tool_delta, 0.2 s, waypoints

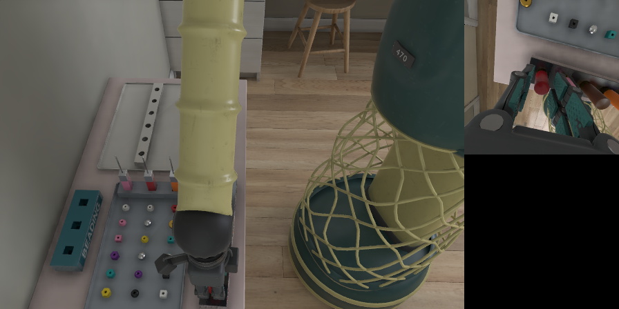R -41 700 237, 0 100 1, 8 -1 100, 34. Camera 796, 0 79 61, 100 0 0

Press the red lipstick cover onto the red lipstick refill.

R500500472500500500540
